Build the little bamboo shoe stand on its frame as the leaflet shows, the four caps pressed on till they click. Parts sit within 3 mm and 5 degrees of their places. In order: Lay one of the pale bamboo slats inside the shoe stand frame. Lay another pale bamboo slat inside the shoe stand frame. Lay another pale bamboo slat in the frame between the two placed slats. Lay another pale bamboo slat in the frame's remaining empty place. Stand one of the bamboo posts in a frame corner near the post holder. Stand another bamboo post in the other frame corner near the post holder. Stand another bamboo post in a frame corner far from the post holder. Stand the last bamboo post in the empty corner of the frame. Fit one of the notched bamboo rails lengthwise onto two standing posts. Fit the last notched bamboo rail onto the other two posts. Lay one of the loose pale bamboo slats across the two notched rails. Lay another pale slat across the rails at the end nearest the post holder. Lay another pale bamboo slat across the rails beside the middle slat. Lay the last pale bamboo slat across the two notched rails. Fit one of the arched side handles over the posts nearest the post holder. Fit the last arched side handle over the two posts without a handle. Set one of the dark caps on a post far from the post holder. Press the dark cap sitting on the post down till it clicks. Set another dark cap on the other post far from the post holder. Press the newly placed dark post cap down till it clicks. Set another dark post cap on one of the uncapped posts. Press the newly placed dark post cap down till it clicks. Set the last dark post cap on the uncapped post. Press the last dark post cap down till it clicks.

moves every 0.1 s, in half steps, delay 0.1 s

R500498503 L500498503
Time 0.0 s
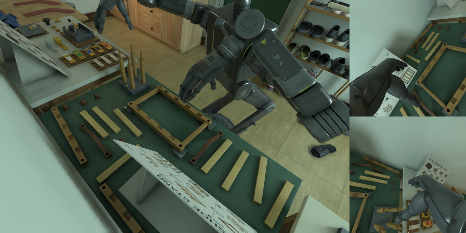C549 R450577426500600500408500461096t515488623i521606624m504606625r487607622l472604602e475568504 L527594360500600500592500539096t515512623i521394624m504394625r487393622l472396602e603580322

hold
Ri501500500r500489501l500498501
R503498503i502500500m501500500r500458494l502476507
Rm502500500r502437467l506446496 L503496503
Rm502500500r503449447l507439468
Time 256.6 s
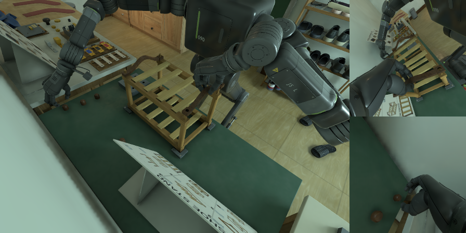C549 R386645393477596515444500417035t515522624i523572626m507572625r490541566l479539560e431567475 L533592360501600502575501434012t516469625i524443626m506441625r490457556l478458551e613581320

hold
L501498502497500499500
L500500500495500498500
L500504500
L501506502t502489497m500502500
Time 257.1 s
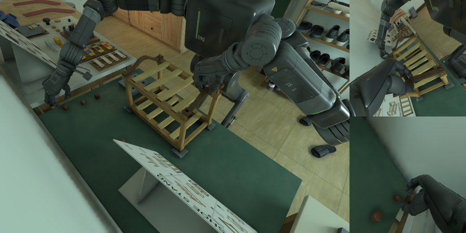C549 R386645393477596515444500417035t515522624i523572626m507572625r490541566l479539560e431567475 L533592360501600499575499434012t516469625i524443626m506441625r490457556l478458551e612581320

L501508502
L503508501
L503506501
hold
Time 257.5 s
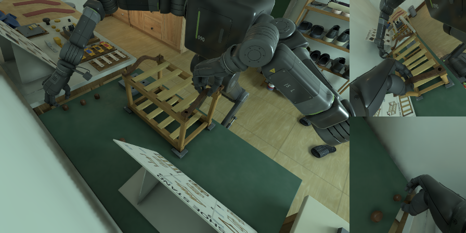C549 R386645393477596515444500417035t515522624i523572626m507572625r490541566l479539560e431567475 L533594360501600499575498434012t515469625i524443626m506441626r490457556l478458551e613582320

hold
hold
L504504502498498504500
L504510502497498506500
L504516502
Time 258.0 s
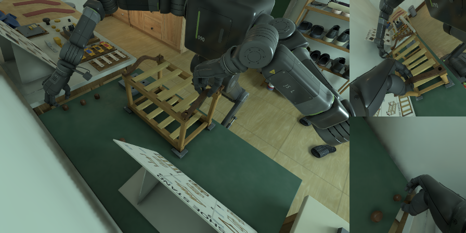C549 R386645393477596515444500417035t515522624i523572626m507572625r490541566l479539560e431567475 L533595360500600498576499435012t515469625i524443626m506441626r490457556l478458551e615582321

L503520501
R501498502 L503520501
L503516501
L501506502500498500500
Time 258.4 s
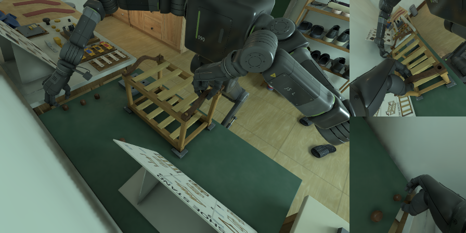C549 R386645393477596515444500417035t515522624i523572626m507572625r490541566l479539560e431567475 L533598360499600498576500435009t516467625i524445625m506441626r490457556l478458551e616583322

L501500502m500504498
hold
hold
hold
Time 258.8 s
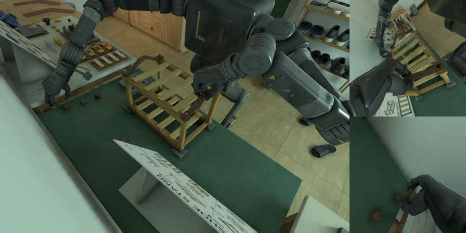C549 R386645393477596515444500417035t515522624i523572626m507572625r490541566l479539560e431567475 L533599360499600498577500436005t516465624i524446625m506443625r490457556l478458551e617583322

Lt500497499i499503499m500501499
Lt499500500i500500501m500500501
Lt500501500i500499500m500499500
Lt500502500i500498500m500498500
Lt501502500i500498499m500497499
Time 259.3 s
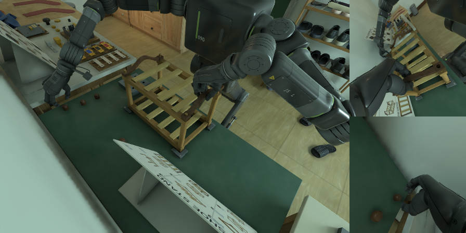C549 R386645393477596515444500417035t515522624i523572626m507572625r490541566l479539560e431567475 L533599360499600498577500436008t516466624i524445625m506442626r490457556l478458551e617583322

Lt501503500i500497500m500497500
Lt500508500i500489500m500491500r500502503l501502502
Lt499508500i500489500r500503504l500501503
Lr500502506l501502506
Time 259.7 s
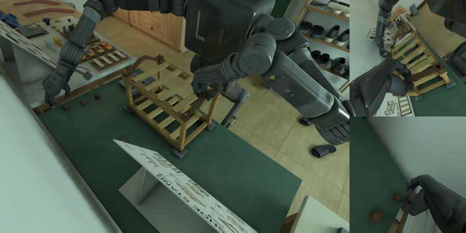C549 R386645393477596515444500417035t515522624i523572626m507572625r490541566l479539560e431567475 L533599360499600498577500436020t516472624i524438625m506435625r490458558l479459552e617583322

Lt499502500l500501504
Lm500499500
Lr500500502l500500502
Li500499501r500500502
Lr500500502
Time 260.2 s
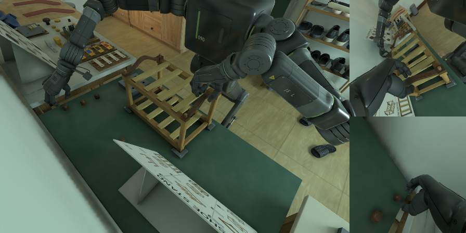C549 R386645393477596515444500417035t515522624i523572626m507572625r490541566l479539560e431567475 L533599360499600498577500436029t515475624i524431625m507431625r490460564l478460558e617583322

Lr500500502l500500501
Ll500500501
L503496501502502499500
L500492500506506494500
L500488500509510492500l501501501
L500486500511512491500
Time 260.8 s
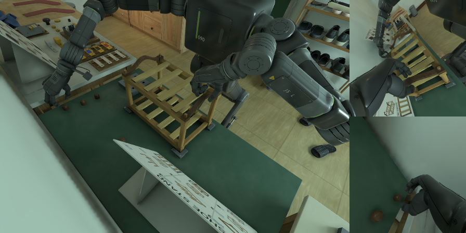C549 R386645393477596515444500417035t515522624i523572626m507572625r490541566l479539560e431567475 L533598360501600501575500434029t515475624i524431626m507431625r490460566l478460559e614584321

L500486500509510492500
L500490500506506494500
L501494502502504496500
hold
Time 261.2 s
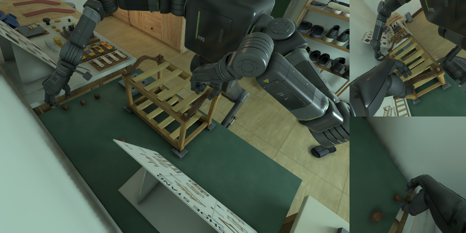C549 R386645393477596515444500417035t515522624i523572626m507572625r490541566l479539560e431567475 L533596360506600506571500429029t515475624i524431626m507431625r490460566l479461560e611584320

hold
hold
R501510502
R501522502
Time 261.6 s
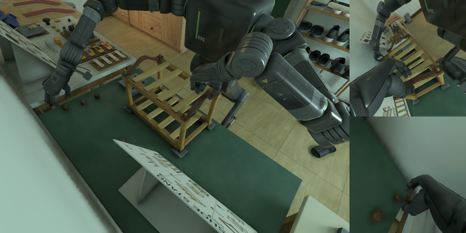C549 R386646393477596515444500417035t515522624i523572626m507572625r490541566l479539560e431567475 L533596360506600506570500429029t515475624i524431626m507431625r490460566l479461560e610584320

R500534500
R500532500500498500500
R501528502
R501520502t500503500i500497500m500498500
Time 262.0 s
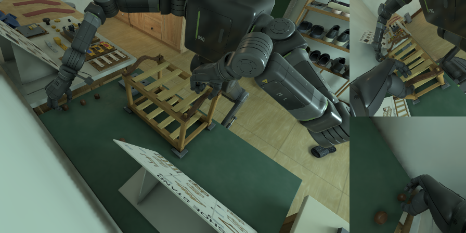C549 R386653393477596515445500417035t515522624i523572626m507572625r490541566l479539560e431571473 L533596360506600506570500429029t515475624i524431626m507431625r490460566l479461560e610584320

R503514501t500505500i500494500m500495500
R502506499
R500500500t500504500i500494500m500495500
Rt500504500i500494500m500495500
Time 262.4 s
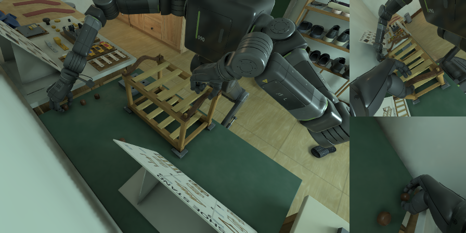C549 R386655393477596515445500417024t515527624i523565626m507567625r490541566l479539560e432572472 L533596360506600506570500429029t515475624i524431626m507431625r490460566l479461560e610584320

Ri500494500m500495500
Rt500504500i500494500m500495500
Rt500499500i500499499m500495500
Rt501503499i500497499m500499499
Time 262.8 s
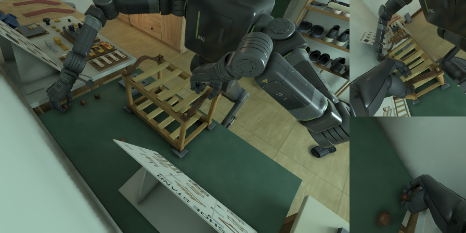C549 R386655393477596515445500417019t515527625i524561626m507562626r490541566l479539560e432572473 L533596360506600506570500429029t515475624i524431626m507431625r490460566l479461560e610584320

Rt501509498i499496499m500498499r500500498l500500498
Ri499496499r500500497l501500497
Rt501508498
Rr500500497l501501497
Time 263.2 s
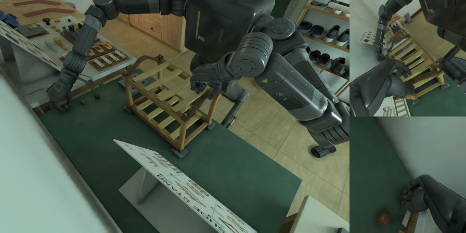C549 R386655393477596515445500417018t515529624i524561626m507562626r490541563l479539557e432572473 L533596360506600506570500429029t515475624i524431626m507431625r490460566l479461560e610584320

Rm499497499r500500497
R501494502i500495499l500500498 L502492499t500503500i500497500m500497500
R501484502r500500497l500500498 L503482498
R508472498r500501498 L511474491t500503500m500497500
R519464489m500497498e498474497 L522470478
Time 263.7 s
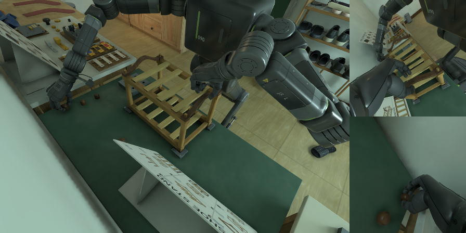C549 R385653393477596515445500417017t515529624i524560626m506562626r490541560l479540554e431571473 L533594359506600506570500429034t515478624i524428626m507429625r490460566l479461560e610583320

R541458479501496502500t501508498r499501498l500501499e498474497 L541474458
R562452467501494502500e499476494 L560482436
R580450459502490499500r499501498l500501499e501478493 L572494425
R592446452502486499500m500496499r500501499l500501499e501476481 L577500417
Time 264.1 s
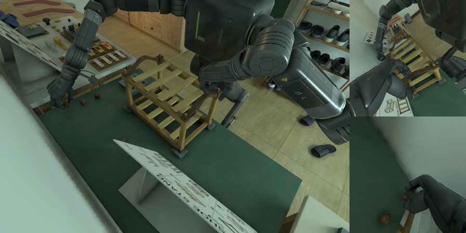C549 R394645388476596515447500415017t515529624i525560626m506562625r490542558l478541553e431566473 L542590349506600506570500429036t515479624i524428626m507428625r490460566l479461560e623579323

R596448450500484500500e502474478 L571506426
R595450453500484500500i498495498e502478476 L557506438
R596450455499484498500r500501499e504476470 L540504452
R596450455499484498500t500509498l500500499e505474465 L526500469
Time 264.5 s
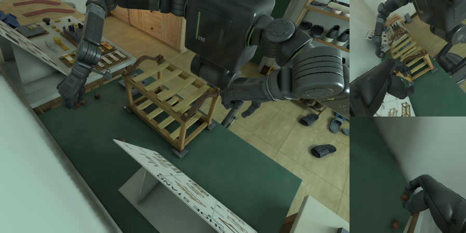C549 R414635378475596512457500410017t515529624i524560626m506562625r490542557l478542552e432561468 L555591335506600507570501429036t515479624i524428626m507428625r490460566l479461560e635575328

R595454457500486500500e507476459 L514500485
R600450457500484500500e509474456
R601450459502484499500e511474455
R599450460502484499500e514474451
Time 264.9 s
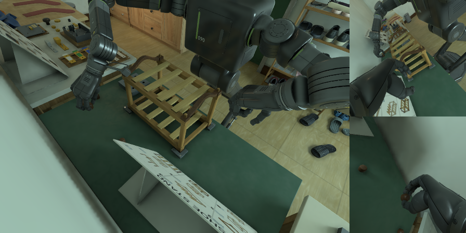C549 R433625369473596509467500406017t514529624i524560625m506562625r490543556l478542551e433556459 L558591332506600506570500429036t515479624i524428626m507428625r490460566l479461560e636574329

R600452462500484500500e517470449
R601452463499484498500e521470447
R600452466499484498500e523468448
R600454469500484500500
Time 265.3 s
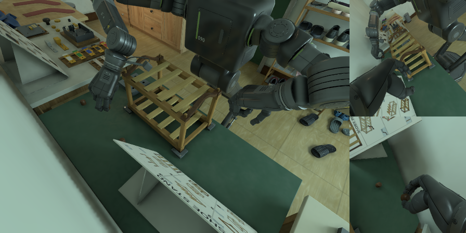C549 R453616360473596507477500403017t514529624i524560625m506562625r490543556l478542551e437550449 L558591332506600506570500429036t515479624i524428626m507428625r490460566l479461560e636574329

R602452470500484500500
R602452470500484500500
R605454470499484498500
R604456473499484498500e546468439
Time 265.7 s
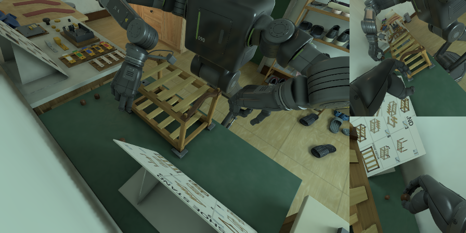C549 R474607353472596504489501401017t514529624i524560625m506562625r490543556l478542551e444545437 L558591332506600506570500429036t515479624i524428626m507428625r490460566l479461560e636574329

R604460473500484500500
R607462474500484500500
R608470476500486500500
R606474477499486498500
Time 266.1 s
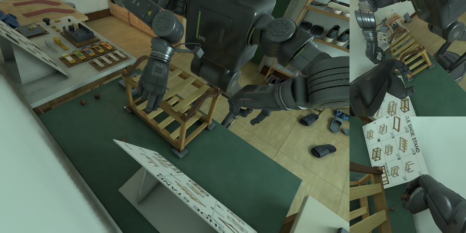C549 R496599347472596501500501400017t514529624i524560625m506562625r490543556l478542551e454539425 L558591332506600506570500429036t515479624i524428626m507428625r490460566l479461560e636574329

R597486480499486498500e557490447
R582498483499488498500e548502455
R562504488500490500500e534518462
R538508494500494500500e521526472
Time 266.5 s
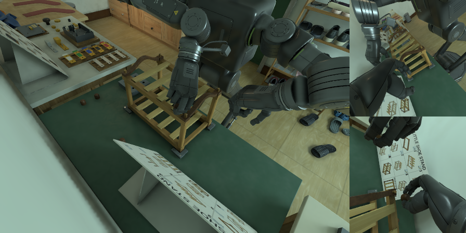C549 R515597343473596498508501400017t514529624i524560625m506562625r490543556l478542551e464540416 L558591332506600506570500429036t515479624i524428626m507428625r490460566l479461560e636574329

R518506499e507524484
Re506516490 L499498503
hold
hold
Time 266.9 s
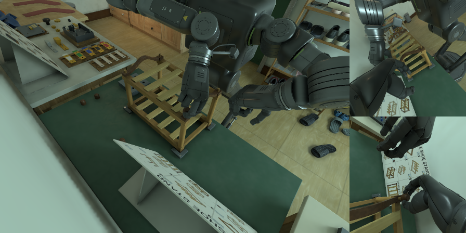C549 R518599342472596498510501401017t514529624i524560625m506562625r490543556l478542551e464543414 L558591332506600506570500429036t515479624i524428626m507428625r490460566l479461560e636574329

hold
hold
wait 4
R498498504 L498498504
hold
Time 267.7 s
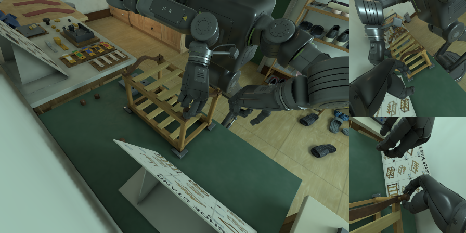C549 R518599342472596498510501401017t514529624i524560625m506562625r490543556l478542551e464543414 L558591332506600506570500429036t515479624i524428626m507428625r490460566l479461560e636574329

L498496504
hold
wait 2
R500498504
R502498508497498499500
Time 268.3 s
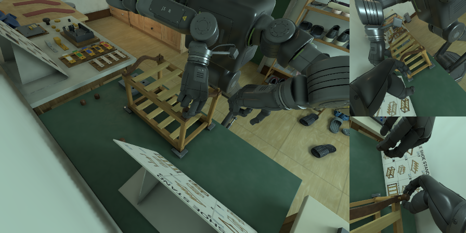C549 R518599342472596498510501401017t514529624i524560625m506562625r490543556l478542551e464543414 L557591332506600506570500429036t515479624i524428626m507428625r490460566l479461560e636574329

hold
L499498503
R501502502
R501506502e500510496
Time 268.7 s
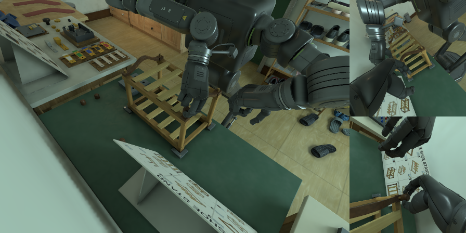C549 R518599343473596497511500401017t514529624i524560625m506562625r490543556l478542551e463543415 L557591332506600506570500429036t515479624i524428626m507428625r490460566l479461560e636574329

R499510503e501522493
R500510504e497524495
R499510503e501524493
R499508503
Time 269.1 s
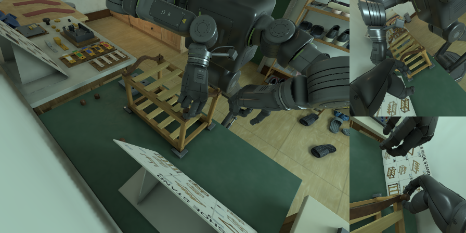C549 R518601343473596497511500401017t514529624i524560625m506562625r490543556l478542551e463547414 L557591332506600506570500429036t515479624i524428626m507428625r490460566l479461560e636574329

R499506503
hold
R499500503
hold
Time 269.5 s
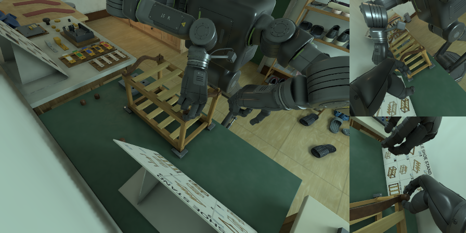C549 R518602343473596497511500401017t514529624i524560625m506562625r490543556l478542551e463549414 L557591332506600506570500429036t515479624i524428626m507428625r490460566l479461560e636574329

hold
Rt501506499i499497499
R499496503t500502500i500499500m500499500
Rt500499500i500501500m500501500
Rt500499500i500502500m500502500
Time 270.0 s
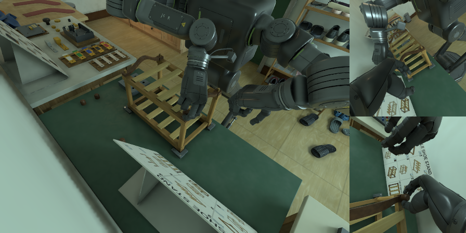C549 R518602343473596497511500401019t514528624i524561626m506563625r490543556l478542551e463549414 L557591332506600506570500429036t515479624i524428626m507428625r490460566l479461560e636574329

Rt500498500i500502500m500502500
R499496503t500498500i500503500m500503500
R499488503501500493500t500494500i500508500m500506500r500499502l500499501
R498480501501500486500t501495500i500509500m500507500r500498503l501499504
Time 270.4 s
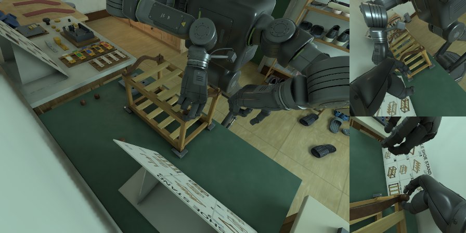C549 R518601343474597497511500401026t514525624i524565626m506566625r490543557l478541551e462549414 L558591332506600506570500429036t515479624i524428626m507428625r490460566l479461560e636574329

R496474500501500481500t501497500r500497505l500499503
R496472498502500478500r500499506l501499505
R497478486502500476500l500500503
R496486477503500477500r500500504l500500503
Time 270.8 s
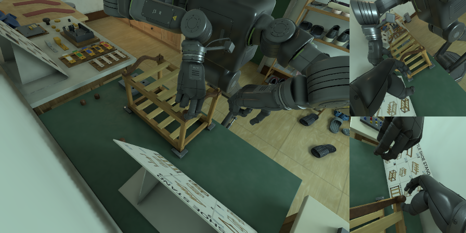C549 R518597341488599498511499401035t515522624i524572626m506572625r490541563l478540556e459551417 L557591332506600506570500429036t515479624i524428626m507428625r490460566l479461560e636574329

R496496472503500480500l500500502
R499502478501500486500
R500506488500500491500r500500501
R501506497500500496500l501500501
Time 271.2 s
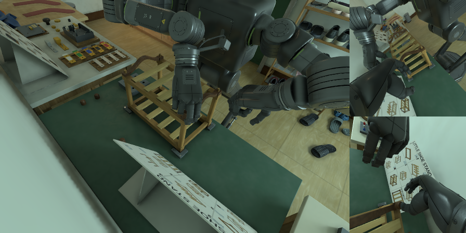C549 R518597337499600500511500401035t515522624i524572626m506572625r490540565l478540558e458555416 L557591332506600506570500429036t515479624i524428626m507428625r490460566l479461560e636574329

R499510503
R499512503
R499516503l500499501
R499520503
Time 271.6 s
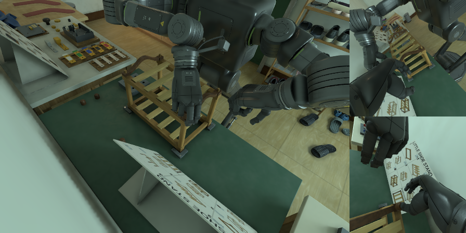C549 R518598336500600500511500401034t515522624i524572626m506572625r490540566l479540559e458556416 L558591332506600506570500429036t515479624i524428626m507428625r490460566l479461560e636574329

R498520504
hold
Rt501498501
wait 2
R498510501t501497501
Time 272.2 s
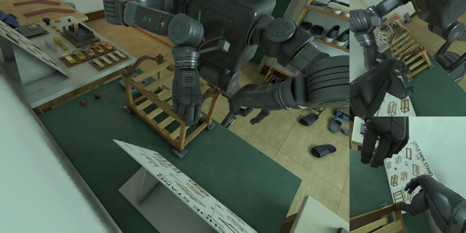C549 R519598337500600500511500401034t514523624i524572626m506572625r490540566l478539560e458556416 L558591332506600506570500429036t515479624i524428626m507428625r490460566l479461560e636574329

R498498504t502497501
R498480504497498499500
R491466505497496499500
R477470508498492501500t500501500
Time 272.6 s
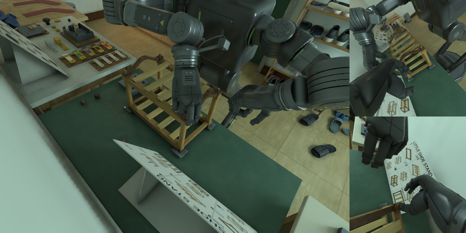C549 R518595336500600500512500401036t516520625i524572626m506572625r490540566l478539560e458554416 L557591332506600506570500429036t515479624i524428626m507428625r490460566l479461560e636574329

R459492512500488500500t499501500
R440522516500484500500e462520535
R427544516500480500500t499501500
R418558517500476500500
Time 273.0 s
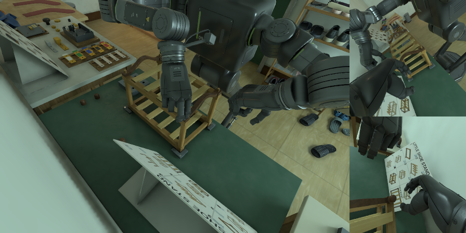C549 R507598339500600500523500403035t515521625i524572626m506572625r490540566l478539560e451558423 L557591332506600506570500429036t515479624i524428626m507428625r490460566l479461560e636574329

R414566519499472498500
R417572520499472498500
R417574520498472501500
R417578520498472501500
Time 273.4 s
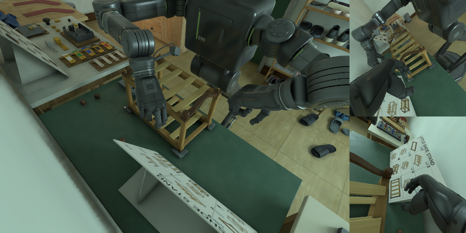C549 R490612342500600500541500409035t515522625i524572626m506572625r490540566l478539560e443570433 L557591332506600506570500429036t515479624i524428626m507428625r490460566l479461560e636574329

R420578520498472501500
R420580520500472500500e490544531
R421578519501472502500e497542523
R424576520501472502500e503544514
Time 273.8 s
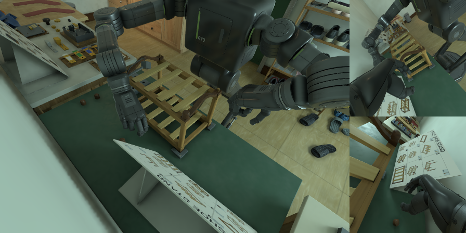C549 R474629346500600500558500418035t515522625i524572626m506572625r490540566l478539560e441580440 L557591332506600506570500429036t515479624i524428626m507428625r490460566l479461560e636574329

R428574520498472501500e507546508
R438564517498478501500
R451552514498482501500
R466532510500488500500
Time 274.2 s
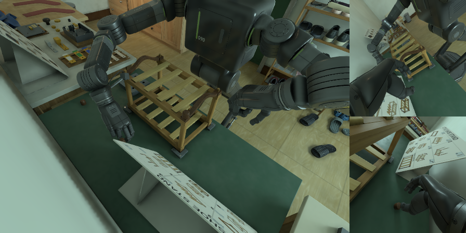C549 R461642349500600499570499428035t515522625i524572626m506572625r490540566l478539560e443588441 L557591332506600506570500429036t515479624i524428626m507428625r490460566l479461560e636574329

R479518507500492500500
R493508504
R498502504
hold
